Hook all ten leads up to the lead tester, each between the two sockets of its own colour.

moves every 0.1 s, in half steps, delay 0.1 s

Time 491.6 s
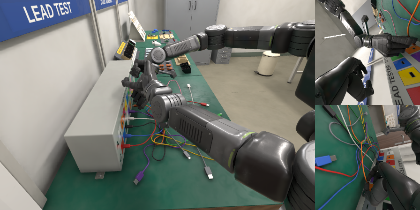C534 R476600395449586498507502400001t518534607i518557609m506545563r490543556l478542551e566543451 L472556378409498542459522412010t518471606i517435608m506457574r490459566l478461560e550546273

R502496499501496504500
hold
R501496498501498504500
hold
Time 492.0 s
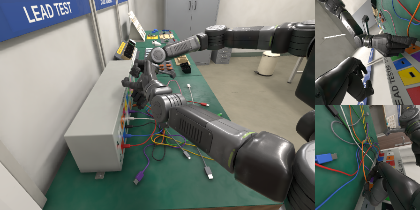C534 R476600395447585497509502400001t518534607i518557609m506545563r490543556l478542551e566543451 L472556378409498542459522412010t518471606i517435608m506457574r490459566l478461560e550546273

R501496498501498504500
R501496498501498504500
R501496498501498504500
R501496498499498504500
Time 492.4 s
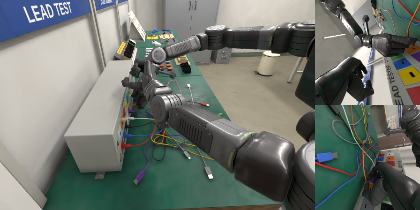C534 R476600395445584497510503401001t518534607i518557609m506545563r490543556l478542551e566543451 L472556378409498542459522412010t518471606i517435608m506457574r490459566l478461560e550546273

R502496499499496504500
R502496499
R499496498501498504500
hold
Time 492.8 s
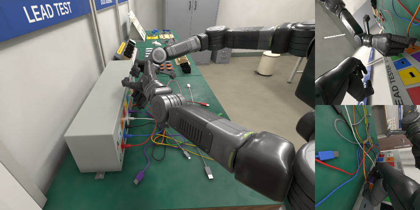C534 R476599395443582496512503401001t518534607i518557609m506545563r490543556l478542551e567544452 L472556378409498542459522412010t518471606i517435608m506457574r490459566l478461560e550546273

hold
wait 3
R502496499t501517489m500501499r500501499
R502498499500502500500
R500498500
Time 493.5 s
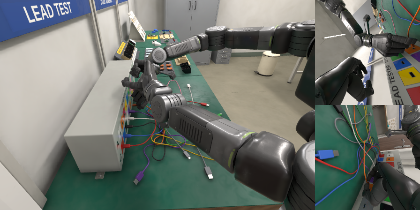C534 R476599395442582496512504401001t518534607i518557609m506545563r490543556l478542551e567544452 L472556378409498542459522412010t518471606i517435608m506457574r490459566l478461560e550546273

R498498501500502500500
R498496499
R498496499
R498496499
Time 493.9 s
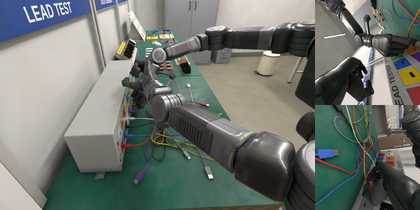C534 R475600395443582496511503401002t518534607i518557609m506546562r490544556l478542551e567544451 L472556378409498542459522412010t518471606i517435608m506457574r490459566l478461560e550546273

R498496499
R498498499t501520487i504482487
Rt502523484i505479484
Rt502526481i505477481
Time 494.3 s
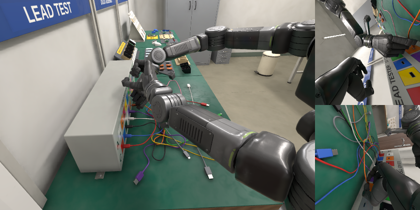C534 R475599395443582496511503401002t518534607i518557609m506546562r490544556l478542551e566544451 L472556378409498542459522412010t518471606i517435608m506457574r490459566l478461560e550546273

Rt503528478i506475478
Rt504530475i507473475
Rt504531474i507472474
hold
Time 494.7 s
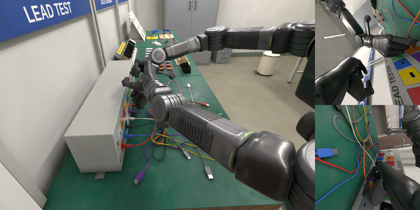C534 R475600395443582496511503401001t518535607i519557609m506546562r490544556l478542551e566544451 L472556378409498542459522412010t518471606i517435608m506457574r490459566l478461560e550546273

R499496498
R502496499
R504496499
Re498492501
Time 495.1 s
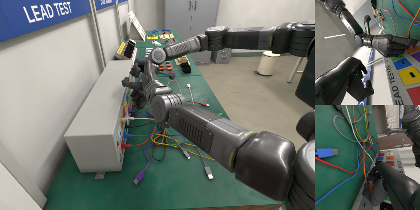C534 R475600395442582496511503401001t518536607i518558609m506546562r490544556l478542551e566544451 L472556378409498542459522412010t518471606i517435608m506457574r490459566l478461560e550546273

R502496499t503527478i507473477
R500496500t502524482i506475481m500500498r500501498l500501499
R498496501502500499500t501520486i505479485l500501498
R498496499504500501500t500517488i504482488l500501499
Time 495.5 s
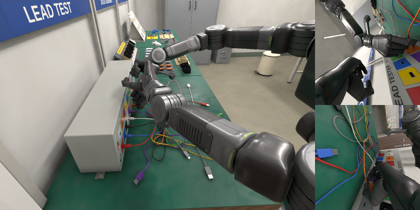C534 R475599395443582496511503401001t518536607i518557609m506546562r490544555l478542550e566543451 L472556378409498542459523412010t518471606i517435608m506457574r490459566l478461560e550546273

R496496499506500500500t501520485i505479485r499500500
R495498497509500502500t502523482i506477482m500500501l500499501
R494496500t502526480i506475479r500499501
Rt503528477i507473476m500500502l501499501
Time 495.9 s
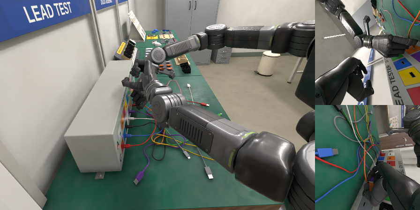C534 R475600396443582499511507401001t518535607i518557609m506546561r490544555l478543549e565542451 L472556378409498542459522412010t518471606i517435608m506457574r490459566l478461560e550546273

R496496499t504531474i508471473
Rt504530474
hold
hold
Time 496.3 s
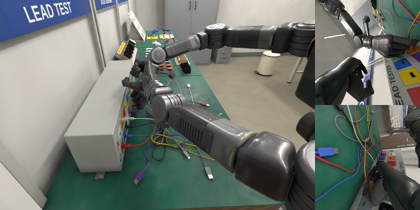C534 R474600396442582500511508401001t518536607i519558609m506546563r490543555l478542550e565542450 L472556378409498542459522412010t518471606i517435608m506457574r490459566l478461560e550546273

R495496497494502500500
R496494499487502500500
R494496500484502501500
R494496500484502501500
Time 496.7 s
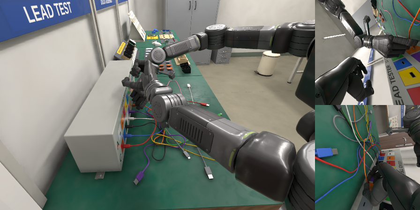C534 R474599395443582497511504401001t518536607i518558609m506546563r490543555l478542550e566543451 L472556378409498542459522412010t518471606i517435608m506457574r490459566l478461560e550546273

R494496500492502502500
R494496500503502503500
R494496500506502505500t502528476
hold
